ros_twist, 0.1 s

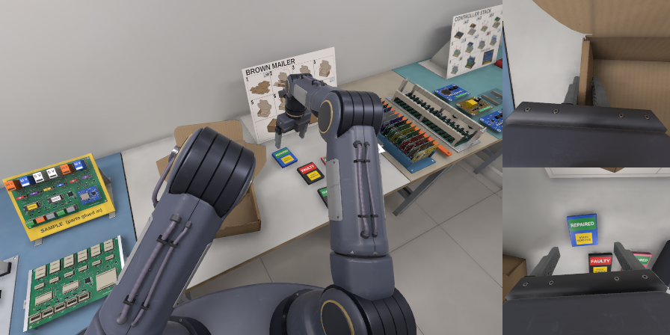R 638 -264 910, -1 0 -100, 33 -94 0, 96. L 452 135 825, 49 16 -85, 0 -98 -19, 21. Base. Head -10 52. Camera 46 -14 1545, 61 -11 -79, -17 -98 0

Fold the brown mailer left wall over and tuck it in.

right_twist: {linear: {x: 0.005, y: 0.001, z: -0.001}, angular: {x: 0.00, y: 0.00, z: 0.00}}
right_gripper: {position: 0.096}
left_twist: {linear: {x: 0.000, y: -0.003, z: -0.029}, angular: {x: -0.02, y: 0.03, z: -0.05}}
left_gripper: {position: 0.016}
cmd_vel: {linear: {x: 0.000, y: 0.000}, angular: {z: 0.00}}
head: {pan: 0.00, tilt: 0.00}
